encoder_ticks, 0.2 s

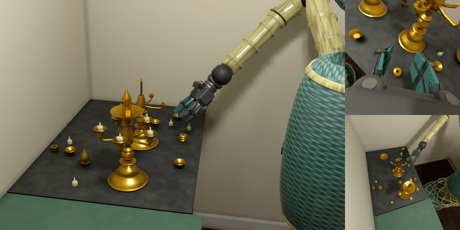R joints 150 52 3 128 35 -3 64, 646 -277 126, 49 55 -68, 75 -66 -1, 52. Torso joints 582. Camera 99 1031 772, 38 -83 -42, -90 -43 3
3754,2642,2086,3507,2443,2018,2776,52,582

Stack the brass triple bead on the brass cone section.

3721,2616,2051,3464,2401,1913,2738,52,582
